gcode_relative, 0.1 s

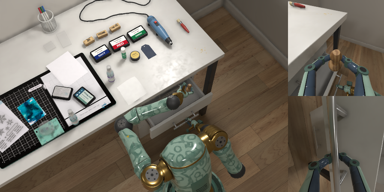R 372 -217 423, 82 15 -56, 56 0 83, 0, tips 0 -5 95, 0 -1 93. L 404 -234 744, 35 -81 -47, -92 -40 0, 15, tips 0 13 96, 0 -13 96. Camera -267 364 2324, 42 -22 -88, -53 -84 -5

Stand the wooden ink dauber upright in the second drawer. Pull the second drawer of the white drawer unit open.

T1 G91 G1 X-18.9 Y0.5 Z0.5 A0.0 B0.0 C0.0 S0.3
T2 G91 G1 X2.2 Y2.6 Z-21.9 A0.1 B0.1 C-0.8 S0.0
T2 M100 (thumb) 0.0 1.0 1.0
